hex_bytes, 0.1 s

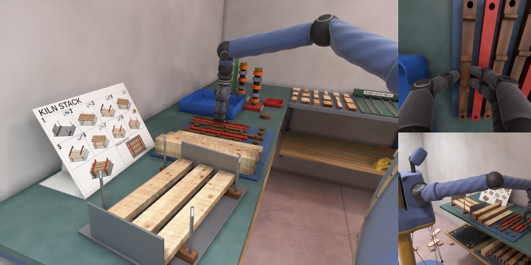R 143 478 1353, 0 100 0, -37 0 -93, 22, tips 0 -23 177, 15 21 178, -15 22 178. Base. Camera 1372, 2 39 92, 100 -5 0

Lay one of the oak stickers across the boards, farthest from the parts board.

7FC80B809800800800C528007C080080083380080083E800800800800
